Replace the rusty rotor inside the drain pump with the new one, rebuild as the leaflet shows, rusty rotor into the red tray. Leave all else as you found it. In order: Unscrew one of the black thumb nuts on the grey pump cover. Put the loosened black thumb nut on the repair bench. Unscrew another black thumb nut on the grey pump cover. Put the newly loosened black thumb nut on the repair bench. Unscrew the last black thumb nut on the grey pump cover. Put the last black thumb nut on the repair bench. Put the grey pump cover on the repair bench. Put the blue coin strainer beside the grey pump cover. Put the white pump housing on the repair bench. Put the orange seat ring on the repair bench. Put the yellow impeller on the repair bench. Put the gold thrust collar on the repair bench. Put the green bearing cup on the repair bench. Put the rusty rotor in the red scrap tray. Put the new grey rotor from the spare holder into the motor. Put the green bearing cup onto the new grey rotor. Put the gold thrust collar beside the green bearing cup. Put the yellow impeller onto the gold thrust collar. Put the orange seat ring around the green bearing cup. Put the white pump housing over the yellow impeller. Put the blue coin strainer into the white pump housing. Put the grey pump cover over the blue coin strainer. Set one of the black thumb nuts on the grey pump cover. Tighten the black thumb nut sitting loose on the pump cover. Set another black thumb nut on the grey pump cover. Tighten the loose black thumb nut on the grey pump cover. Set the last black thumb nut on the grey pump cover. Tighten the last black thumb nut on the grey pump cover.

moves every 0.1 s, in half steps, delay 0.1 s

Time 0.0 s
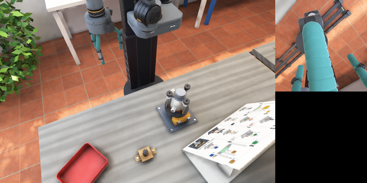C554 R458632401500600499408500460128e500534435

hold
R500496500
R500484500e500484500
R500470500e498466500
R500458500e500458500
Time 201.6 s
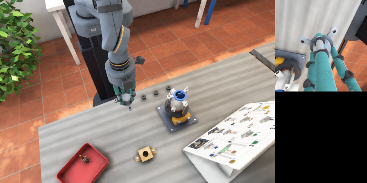C554 R486639346500600499401500513041e477518382

R592450503
R602472503500498500500
R608488505
R610496505
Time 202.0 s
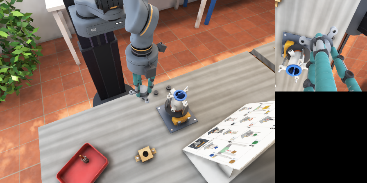C554 R507630347500600500401500512040e488519387

R608500505
R608502505
R602504503
R580512503
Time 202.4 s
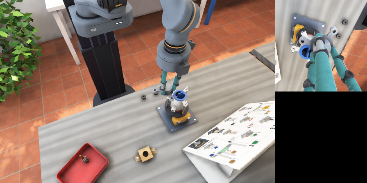C554 R531630348499600500401499512040e502526387

R552516502
R524510502
R506504500
hold
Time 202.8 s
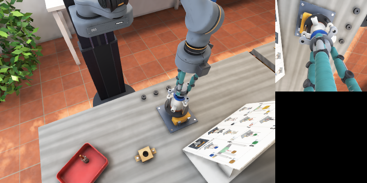C554 R541633349500600500401500511040e506529387

hold
hold
hold
R498506500
R498512500500498500500
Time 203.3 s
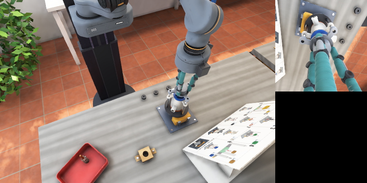C554 R540633349500600500401500511040e506529387

R498516500
R500514500
R500508500
hold
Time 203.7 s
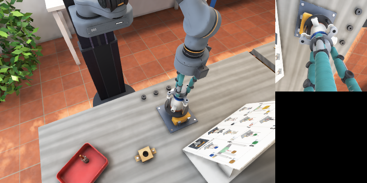C554 R540636349500600500401500511040e507530386

hold
hold
R500510500
R500522500
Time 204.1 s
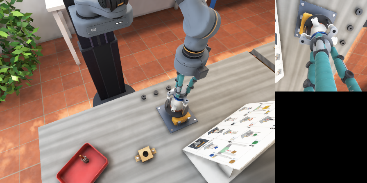C554 R540637349500600500401500511040e507531386

R500522500
R500512500
R500506500
hold
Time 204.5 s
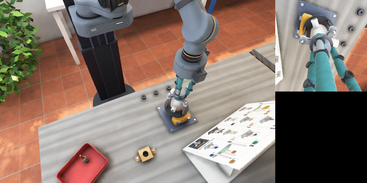C554 R540640349500600500401500511041e508532385

hold
R500502500500500500513
hold
hold
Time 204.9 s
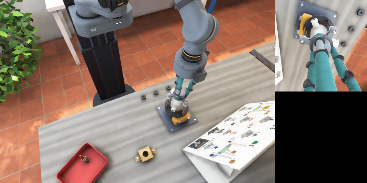C554 R540640349500600500401500511044e508532385

hold
hold
hold
R500488500500498500500
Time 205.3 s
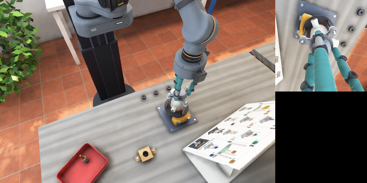C554 R540640349500600500401500511054e508532385

R498468502500494500500
R488462506500486500500
R472474514500474500500
R462488520502466500480
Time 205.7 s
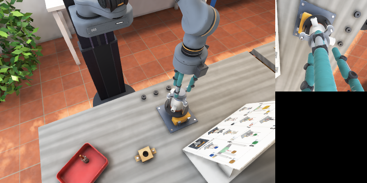C554 R537634351500600499400500499054e504527387

R460494524502462500500
R458498524500462502500
R454498526500464502500
R454498526502464500500
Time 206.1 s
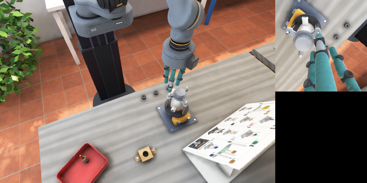C554 R528633356500600499404500471034e498521391

R454500526502464500500
R452500526500464502500
R452500526500464502500
R456502526502464502500
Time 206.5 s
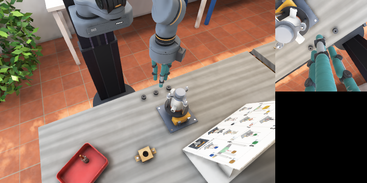C554 R517633362501600499416500445034e491516394

R458506524502464502500
R462510522502464500500
R466516520502464500500
R470520518500464502500
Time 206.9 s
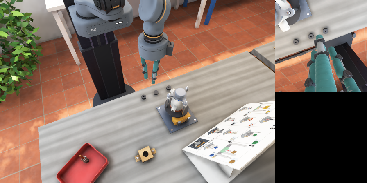C554 R508636367501600500438500422034e487514395

R474524514500464502500
R478528512502464500500
R482532510502464500500
R486536508500464500500
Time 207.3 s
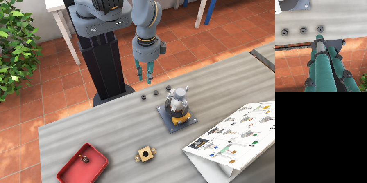C554 R503641369500600500459500409034e487515391

R490540508500464500500
R492544504500464500500
R494548502500464500500
R498558502500472500500
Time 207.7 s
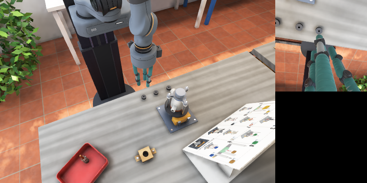C554 R502651370500600500486500401034e491521384

R500574502500486500500
R502578500
R502570498
R500548500
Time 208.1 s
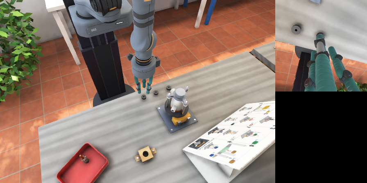C554 R502668370500600500493500400034e499535373

R498520502
hold
hold
hold
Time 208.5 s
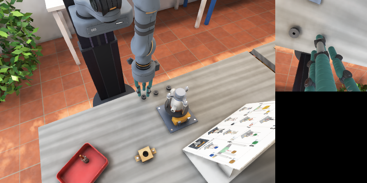C554 R501670371500600500492500400034e500537371

R500524498
R500544500
R500544500
R502532498
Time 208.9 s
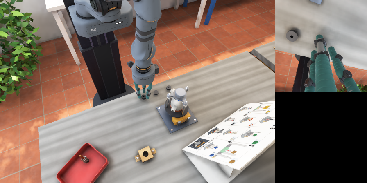C554 R501678370500600500492500400034e502544368

R500516500
hold
hold
R500500500500500500481
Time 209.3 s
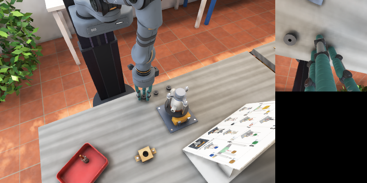C554 R501680370500600500492500400034e503547367

hold
hold
hold
hold
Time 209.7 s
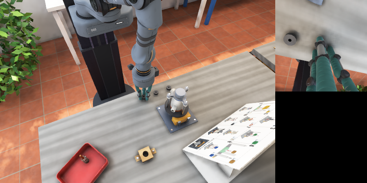C554 R501680370500600500492500400024e503547367

hold
hold
hold
R500494500
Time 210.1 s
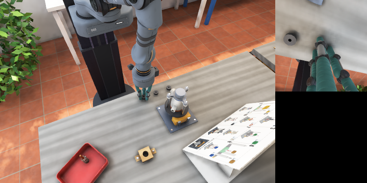C554 R501679370500600500492500400024e503547367

R500464498
R502432498
R502408498
R504396498
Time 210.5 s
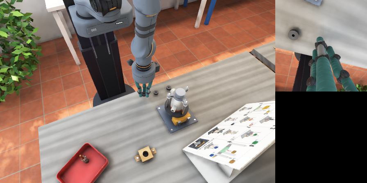C554 R502666370500600500492500400024e498533374

R510394492
R516394486
R524398480
R534404472
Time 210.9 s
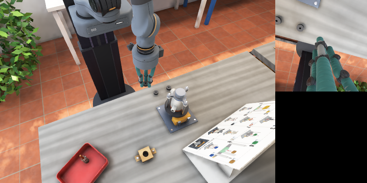C554 R505643367500600500492500400024e487517389

R548416460
R562432447
R575460437
R579486435
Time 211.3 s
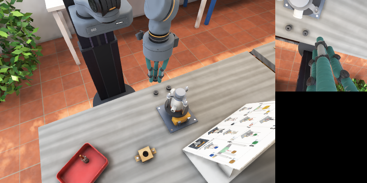C554 R518628357500600501492501400024e488516390

R566506447498500500500
R544514464
R522510482
hold
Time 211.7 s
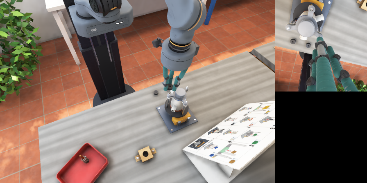C554 R529629348499600501492500400024e495523384

hold
hold
R502520498
R502538498
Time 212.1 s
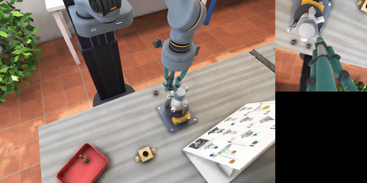C554 R529631348500600500492500400024e496524384

R502538500
R500528502
R498522502
R500516500
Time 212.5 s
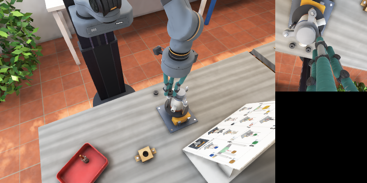C554 R529638348500600500492500400024e498526381

R500508498
hold
hold
R502502500500546500500
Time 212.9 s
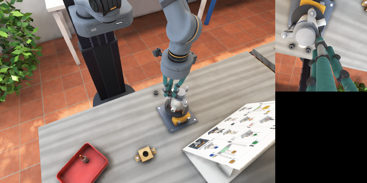C554 R529639348500600500492500400024e498527381

R502502500500592500500
R502502500498606500500
R500502500498598500510
R500502500500560500509
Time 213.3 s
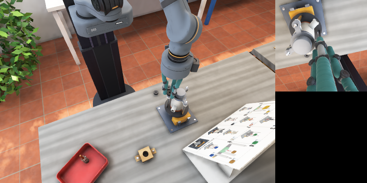C554 R529639348500600500428500431025e499527382

R500500500500520500500
hold
R500498500
R500492500500484500500
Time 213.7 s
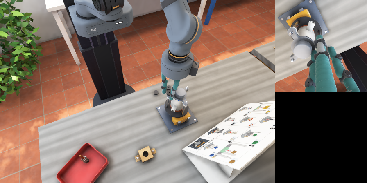C554 R529639348500600500422500438033e499527382

R500482500500468500500
R500478500500462500500
R500482498500462500480
R508490486500462500500
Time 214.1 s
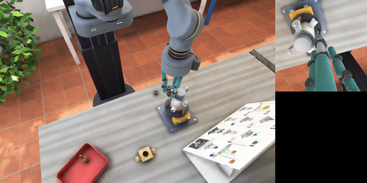C554 R529635348500600500441500419033e498525383

R514498474500466500500
R516504470500480500500
R512504476
R506502488
